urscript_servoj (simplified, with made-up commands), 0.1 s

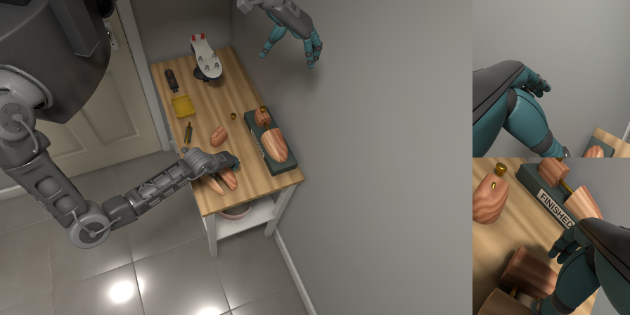R joints 19 22 -58 93 25 -48 4, 431 15 65, 1 0 -100, 63 78 0, 65, tips 15 6 124, 21 87 125, 3 87 125, -13 87 121. L joints 96 28 -68 95 63 -98 60, 579 71 598, 0 0 -100, -100 0 0, 96, tips 15 12 123, 21 -106 124, 4 -106 125, -13 -107 122. Torso joints 631. Base. Camera 558 -513 1108, -7 49 -87, 98 21 4
right: servoj([0.3326, 0.3863, -1.0087, 1.6217, 0.4408, -0.8392, 0.0612])
right: rq_move(82)
right: set_thumb([0.015, 0.006, 0.124])
right: set_index([0.021, 0.087, 0.125])
right: set_middle([0.003, 0.087, 0.125])
right: set_ring([-0.013, 0.087, 0.121])
left: servoj([1.6726, 0.4908, -1.1853, 1.6665, 1.1048, -1.7095, 1.0496])
left: rq_move(0)
left: set_thumb([0.015, 0.012, 0.123])
left: set_index([0.021, -0.106, 0.124])
left: set_middle([0.004, -0.106, 0.125])
left: set_ring([-0.013, -0.107, 0.122])
set_torso([0.631])
set_base([0.000, 0.000, 0.0000])

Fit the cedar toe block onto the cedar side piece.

right: servoj([0.3308, 0.4162, -1.0124, 1.6692, 0.4717, -0.8576, 0.0446])
right: rq_move(81)
right: set_thumb([0.015, 0.007, 0.124])
right: set_index([0.021, 0.088, 0.125])
right: set_ring([-0.013, 0.088, 0.121])
set_base([0.000, 0.000, 0.0001])
